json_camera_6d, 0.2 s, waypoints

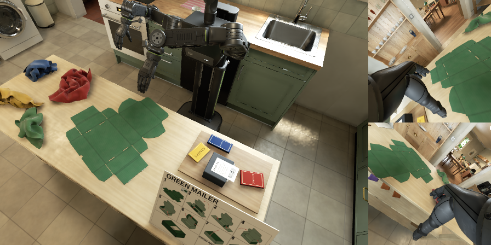R -362 -484 1206, -5 59 81, -52 67 -52, 81, tips 13 -10 103, 18 89 104, 3 90 105, -11 90 102, -24 88 86. L -172 -181 895, -5 59 81, 52 -67 52, 81, tips 13 10 103, 18 -89 104, 3 -90 105, -11 -90 102, -24 -88 86. Base. Camera 1769, 5 -59 -81
{"right": {"position": [-0.362, -0.484, 1.206], "rotation": [0.851, 0.446, -0.277, -0.523, 0.673, -0.523], "gripper": 0.081, "thumb": [0.013, -0.010, 0.103], "index": [0.018, 0.089, 0.104], "middle": [0.003, 0.090, 0.105], "ring": [-0.011, 0.090, 0.102], "little": [-0.024, 0.088, 0.086]}, "left": {"position": [-0.172, -0.181, 0.895], "rotation": [-0.850, -0.449, 0.276, 0.525, -0.675, 0.519], "gripper": 0.081, "thumb": [0.013, 0.010, 0.103], "index": [0.018, -0.089, 0.104], "middle": [0.003, -0.090, 0.105], "ring": [-0.011, -0.090, 0.102], "little": [-0.024, -0.088, 0.086]}, "base": [0.000, 0.000, 0.000]}

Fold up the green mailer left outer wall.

{"right": {"position": [-0.362, -0.485, 1.206], "rotation": [0.851, 0.447, -0.276, -0.523, 0.672, -0.525], "gripper": 0.081, "thumb": [0.013, -0.010, 0.103], "index": [0.018, 0.089, 0.104], "middle": [0.003, 0.090, 0.105], "ring": [-0.011, 0.090, 0.102], "little": [-0.024, 0.088, 0.086]}, "left": {"position": [-0.172, -0.181, 0.895], "rotation": [-0.850, -0.449, 0.275, 0.525, -0.674, 0.520], "gripper": 0.081, "thumb": [0.013, 0.010, 0.103], "index": [0.018, -0.089, 0.104], "middle": [0.003, -0.090, 0.105], "ring": [-0.011, -0.090, 0.102], "little": [-0.024, -0.088, 0.086]}, "base": [0.009, -0.039, 0.020]}
